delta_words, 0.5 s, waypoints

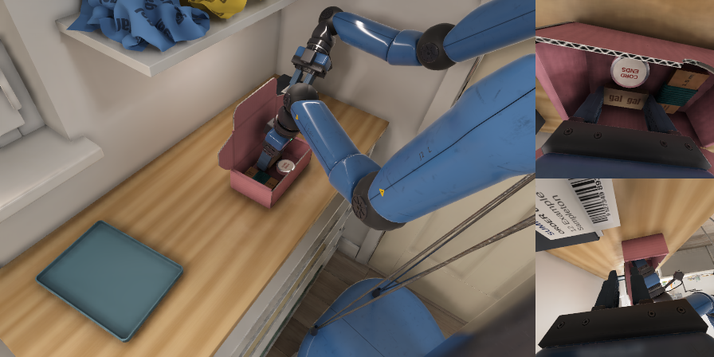R 111 544 831, -41 66 -62, 83 -1 -55, 24. L 47 653 682, -24 96 16, -56 0 -83, 68. Base. Camera 674, 4 73 68, 100 -6 0

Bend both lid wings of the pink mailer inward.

R right 0 L down 1 tipaway 0 open 15 B500500500
